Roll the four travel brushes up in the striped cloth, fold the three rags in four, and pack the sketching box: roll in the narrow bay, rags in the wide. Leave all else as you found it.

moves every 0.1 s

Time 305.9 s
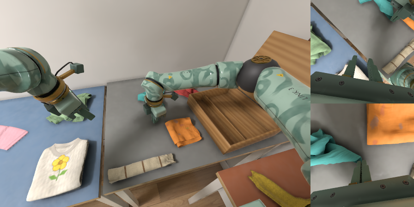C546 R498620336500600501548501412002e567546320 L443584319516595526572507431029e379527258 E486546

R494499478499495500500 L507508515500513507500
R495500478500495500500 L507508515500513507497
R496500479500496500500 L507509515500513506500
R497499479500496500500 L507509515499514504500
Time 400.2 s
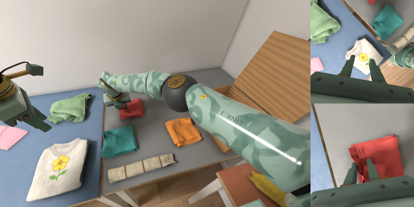C546 R456622361499595530597494523026e515551307 L417578304506599511570503429040e370530241 E486546

R495497498500500502500
R495495498501499503503
R495492498501499503500
R496490497501499502500
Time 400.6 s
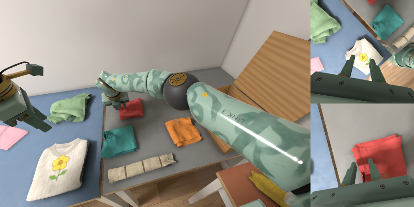C546 R453620360495595530597497524032e516549307 L417578304506599511570503429040e370530241 E486546

R497488497500499501500
R499485497499498501504
R500482495498497501500
R501481494
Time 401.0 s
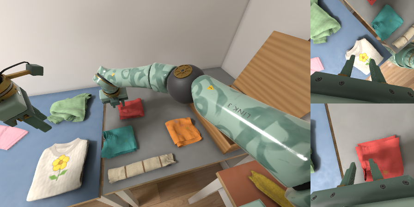C546 R453614358493595529596499527036e519545309 L417578304506599511570503429040e370530241 E486546

R501487496499499500500
hold
hold
hold
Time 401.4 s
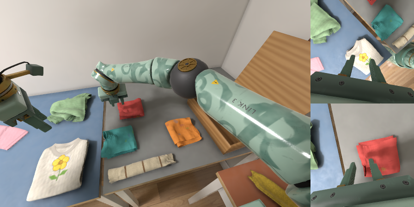C546 R453611358493596528596499528036e520542310 L417578304506599511570503429040e370530241 E486546

R507494490499494498503
R513490480498489497505
R516487476497487496500e523478511
R516489474496487496500e520478508
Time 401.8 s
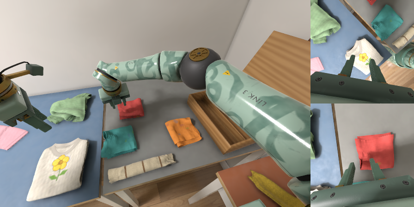C546 R457608351493596525592496539041e527537313 L417578304506599511570503429040e369530241 E486546

R516490474496487496500e519482507
R516491474496487496504e519484505
R515493474496486496500
R514495474496486496500
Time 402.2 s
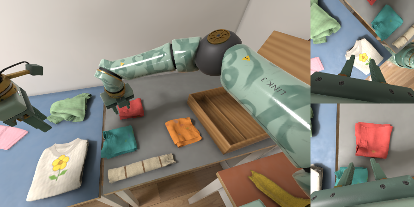C546 R463605341494598519582494556045e534530316 L417578304506599511570504429040e370530241 E486546

R514498474497485496503
R514498474497483496505
R515499474497483497500
R514499473497482497500
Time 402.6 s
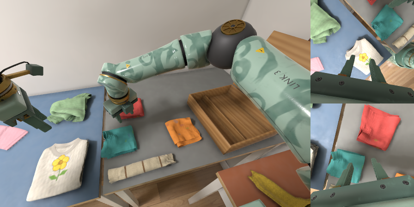C546 R469604330495599514567492574050e540526317 L417578304506599511570503429040e370530241 E486546

R514500473497482498500
R514500472497482497505
R514499473497483497500
R513499473497483497503
